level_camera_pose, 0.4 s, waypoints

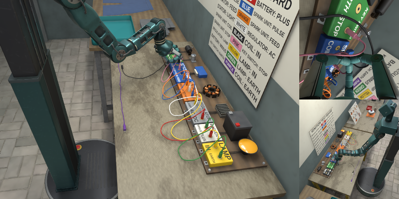R 186 674 1162, 77 62 11, 61 -78 10, 1, tips 0 -5 133, 9 5 137, -9 5 137. Base. Camera 755, 2 65 76, 100 -3 0
R547669541577562511561422510001t500500500i500500500m500500500 B500500500

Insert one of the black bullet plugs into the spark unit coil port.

R545668541577562511561422510000t500508495i483490484m517490484
